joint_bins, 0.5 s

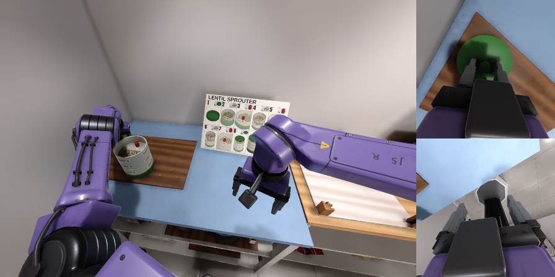R joints 125 18 80 109 92 98 -124, 358 23 239, 0 0 -100, 0 -100 0, 94. L joints 109 43 -34 42 43 -57 0, 477 762 43, 19 20 -96, 73 -68 0, 43. Torso joints 708. Base. Camera 124 40 631, 66 35 -67, 47 -88 0

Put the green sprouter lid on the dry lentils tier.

128 128 128 128 128 128 128 255 127 129 129 126 128 127 129 0 128 128 128 128
